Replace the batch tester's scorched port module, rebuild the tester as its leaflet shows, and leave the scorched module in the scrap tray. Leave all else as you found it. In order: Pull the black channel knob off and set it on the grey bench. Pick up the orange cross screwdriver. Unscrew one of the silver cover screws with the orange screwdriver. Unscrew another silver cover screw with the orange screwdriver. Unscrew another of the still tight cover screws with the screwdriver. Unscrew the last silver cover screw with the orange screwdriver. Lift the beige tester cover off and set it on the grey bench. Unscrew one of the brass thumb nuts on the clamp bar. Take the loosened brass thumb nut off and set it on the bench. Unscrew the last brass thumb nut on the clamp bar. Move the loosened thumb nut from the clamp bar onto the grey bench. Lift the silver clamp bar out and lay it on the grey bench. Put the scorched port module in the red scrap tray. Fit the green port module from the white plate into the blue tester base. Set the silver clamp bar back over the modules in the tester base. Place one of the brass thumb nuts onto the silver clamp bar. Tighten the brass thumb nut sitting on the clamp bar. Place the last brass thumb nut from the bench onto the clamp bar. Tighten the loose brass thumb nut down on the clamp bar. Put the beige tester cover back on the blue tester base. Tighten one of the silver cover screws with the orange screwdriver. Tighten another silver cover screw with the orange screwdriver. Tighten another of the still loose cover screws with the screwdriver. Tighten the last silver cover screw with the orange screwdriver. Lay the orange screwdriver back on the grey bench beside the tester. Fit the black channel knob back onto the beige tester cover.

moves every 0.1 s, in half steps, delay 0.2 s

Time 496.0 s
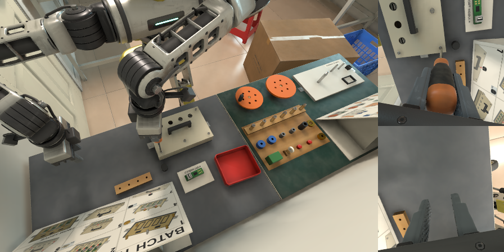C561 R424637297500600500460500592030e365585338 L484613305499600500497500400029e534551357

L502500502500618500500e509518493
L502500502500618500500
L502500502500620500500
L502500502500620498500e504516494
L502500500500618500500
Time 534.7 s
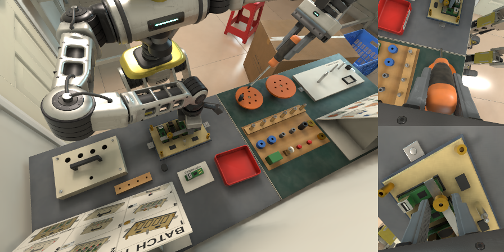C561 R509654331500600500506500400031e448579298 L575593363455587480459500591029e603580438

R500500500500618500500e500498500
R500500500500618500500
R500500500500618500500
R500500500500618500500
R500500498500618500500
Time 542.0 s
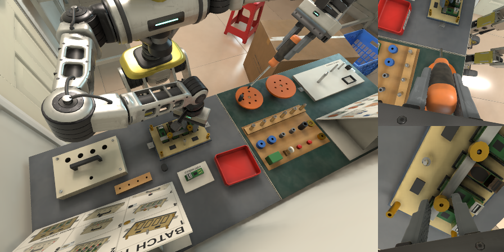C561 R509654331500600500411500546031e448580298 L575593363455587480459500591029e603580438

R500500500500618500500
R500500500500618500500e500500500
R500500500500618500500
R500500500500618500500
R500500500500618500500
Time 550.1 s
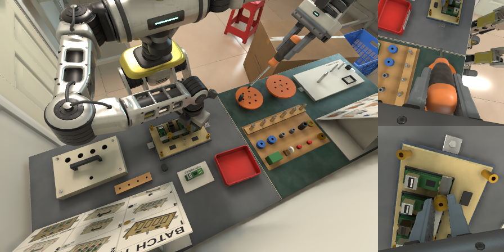C561 R509653331500600500583500444019e447584298 L575593363455587480459500591029e603579438

R500500500500382500500
R500500500500382498500
R500500500500382498500
R500500500500382500500e500494500
R500500500500382500500
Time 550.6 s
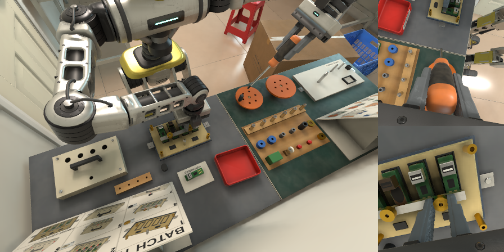C561 R509653331500600500588500548019e447583298 L575593363455587480459500591029e603579438

R500500500500382500500
R500500500500382500500e500492500
R500500500500382500500
R500500500500382500500
R500500498500382500500
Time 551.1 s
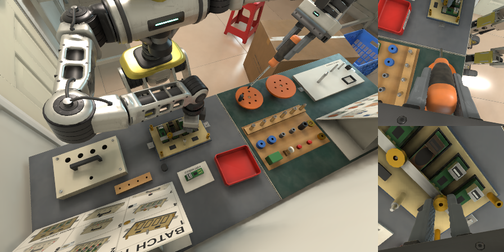C561 R509653331500600500496500600019e447581298 L575593363455587480459500591029e603580438

R500500498500382500500e500494500
R500500498500382500500
R500500498500382500500
R500500498500382500500
R500500498500382500500
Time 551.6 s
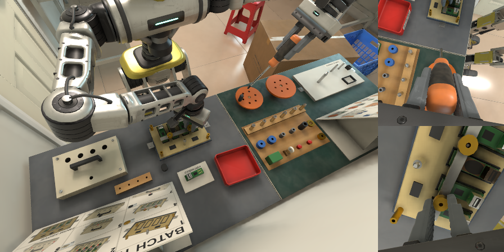C561 R509653331500600500409500541019e447580298 L575593363455587480459500591029e603580438

R500500498500382500500e500492500
R500500498500382500500
R500500498500382500500
R500500498500382500500
R500500498500382500500
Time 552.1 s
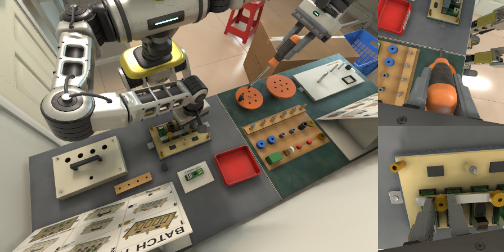C561 R509653331500600500423500437019e448579298 L575593364455587480459500591029e603579438

R500500498500382500500
R500500500500392500512
R502500500500432500500e500492500
R502500500500474500500
R500500500
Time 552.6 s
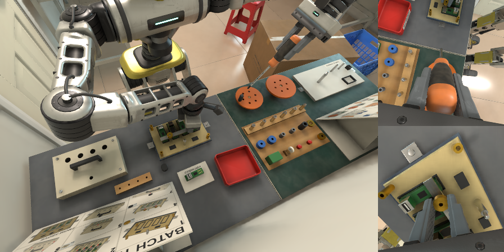C561 R509653331500600500519500402025e448580298 L575593364455587480459500591029e603579438

R500500500500508500500
R500500500500550500500
R500500500500592500500
R500500500500612500500
R500500500500616500500
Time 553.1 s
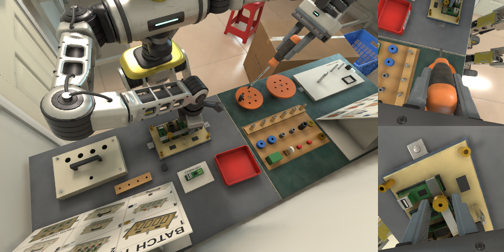C561 R509653331500600500515500401031e448579298 L575593363455587480459500591029e603580438

R500500500500616500500e500498500
R500500500500616500500
R500500500500616500500
R500500500500616500500
R500500500500616500500
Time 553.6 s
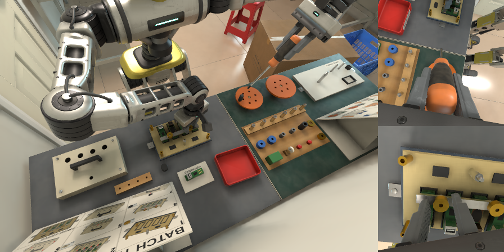C561 R509653331500600500421500439031e448579298 L575593363455587480459500591029e603580438

R500500500500616500500
R500500500500616500500e500498500
R500500500500616500500
R500500500500616500500
R498500500500616500500
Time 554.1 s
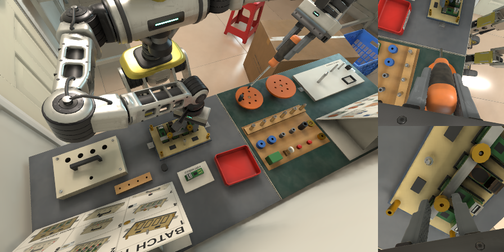C561 R509653331500600500409500542031e447580298 L575593363455587480459500591029e603580438

R498500500500616500500
R500500502500616500500e500500500
R500500500500616500500
R500500500498616500500
R500500500500616500500
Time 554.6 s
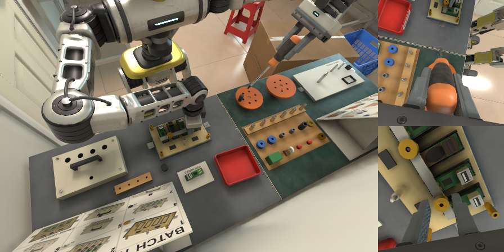C561 R509653331500600500496500600031e447581298 L575593363455587480459500591029e603580438

R500500500500616500500e500502500
R500500500500616502500
R500500500500616502500
R500500500500616500500
R500500500500608500500e500500500
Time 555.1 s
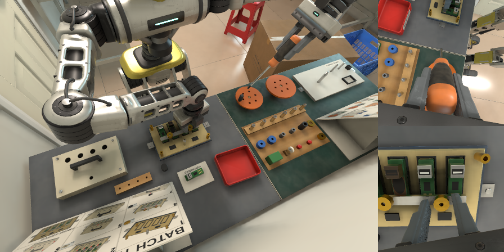C561 R509653331500600500587500550031e447582298 L575593363455587480459500591029e603580438

R500500500500568500500
R500500500500526500500
R500502500500504500500
R500500500
R500500500500498500469
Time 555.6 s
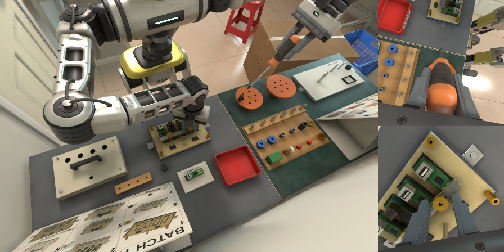C561 R509653331500600500598500478031e447583298 L575593363455587480459500591029e603579438

hold
hold
hold
R500500500500492500500
R500498500500452500500
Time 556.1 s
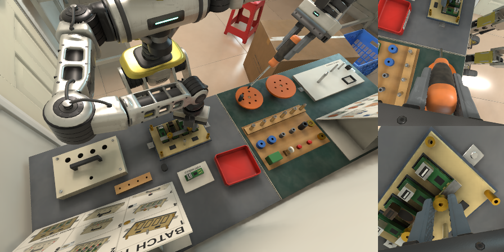C561 R509653331500600500598500479021e447583298 L575593363455587480459500591029e603579438

R500498500500408500500
R500498500500388500500
R500498500500384500500
R500498500500384500500
R500498500500384500500e500490500
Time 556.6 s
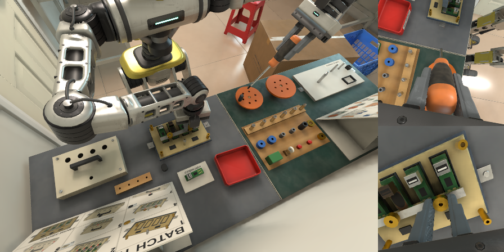C561 R509653331500600500594500535021e447583298 L575593363455587480459500591029e603579438

R500498500500384500500
R500498500500384500500
R498498500500384500500
R498498500500384500500
R498498500500384500500e498490500
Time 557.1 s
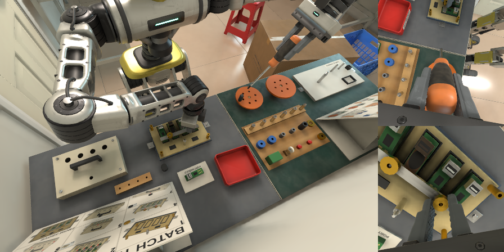C561 R509653331500600500513500599021e447581298 L575593363455587480459500591029e603580438

R500498498502384500500
R500498498500384500500
R500498498500384500500
R500498498500384500500
R500498498500384500500e500492500
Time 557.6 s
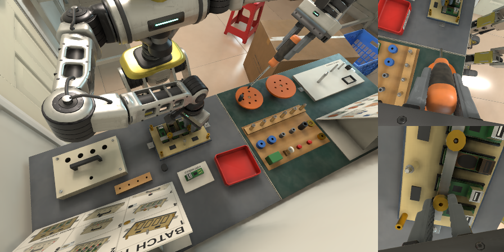C561 R509653331500600500418500557021e447580298 L575593364455587480459500591029e603580438

R500498498500384500500
R500498498500384500500
R500498498500384500500
R500498498500384500500
R500500498500384500500e500492500
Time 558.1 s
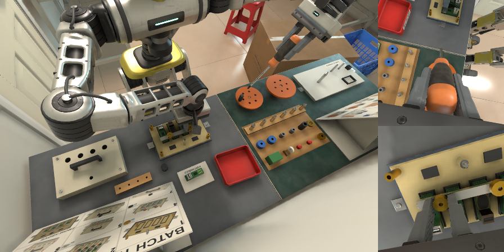C561 R509653331500600500412500453021e448580298 L575593363455587480459500591029e603580438

R502500498500384500500
R502500500500384500500
R502500500500392498500
R500498500500432498500
R500494500
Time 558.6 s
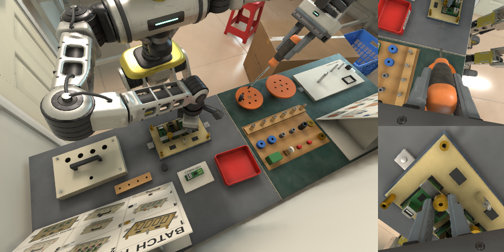C561 R509653331499600500500500400021e448579298 L575593363455587480459500591029e603580438

R500492500500496500500
R500494500
R500496500
hold
hold
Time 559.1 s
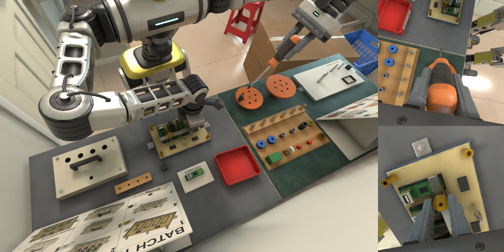C561 R509652331500600500531500405021e447579298 L575593363455587480459500591029e603580438

hold
R500476498500502500500
R501454490500510500500
R500464470500548500500e486474501
R499486450500588502500
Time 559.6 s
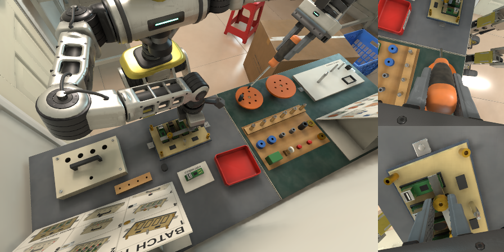C561 R509648331500600500529500404021e447578298 L575593363455587480459500591029e603580438

R500498438500606500500
R500502434500608500500
R501504432500608500500
R502508436500606500500e490496499
R501528448498588500500e494508498
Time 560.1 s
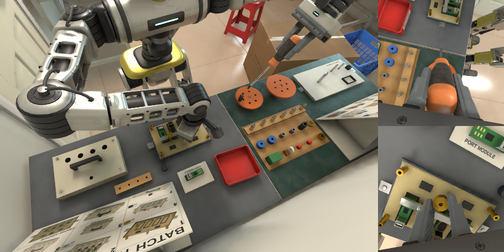C561 R509645316500600501447500415021e441575297 L575593363455587480459500591029e603580438

R501548462498562500500e504522498
R499564480500532500500
R500562494500510500500
R500546500
R500528502500500500511
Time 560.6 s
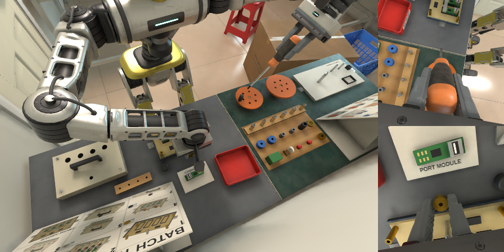C561 R509656305500600500409500459021e441579297 L575593363455587480459500591029e603580438

R500514500
hold
hold
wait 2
R500470500
R500438502
